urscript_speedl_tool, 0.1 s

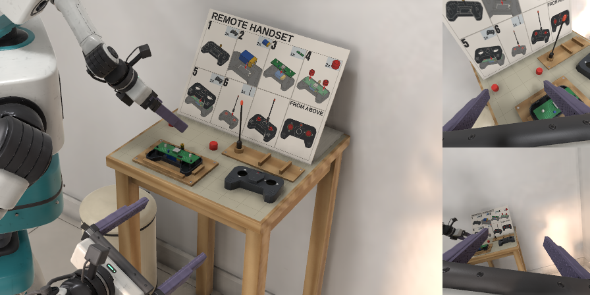R -58 807 963, 58 7 81, 73 38 -56, 128. L -97 966 1622, 57 74 35, 53 0 -85, 126. Base. Camera 1051, 2 55 84, 100 -4 0

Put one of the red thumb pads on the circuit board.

speedl(in_tool([0.000, 0.000, 0.000, 0.00, 0.00, 0.00]), a=5) # right
rq_move(0) # right
speedl(in_tool([0.040, -0.189, 0.039, -0.54, -0.01, 0.60]), a=5) # left
rq_move(84) # left
set_base([0.000, 0.000, 0.00])
